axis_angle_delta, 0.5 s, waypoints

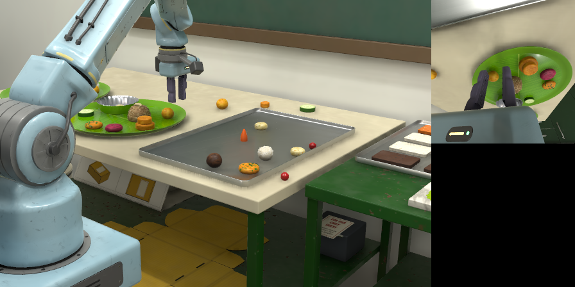R 609 219 79, 0 0 -100, -100 -3 0, 26. Camera -417 -755 435, 73 60 -32, 63 -77 0

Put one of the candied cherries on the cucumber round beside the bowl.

position: 3.0 -18.6 -0.3; rotation: -0.07 0.10 -0.99 1.6; gripper: 2.6
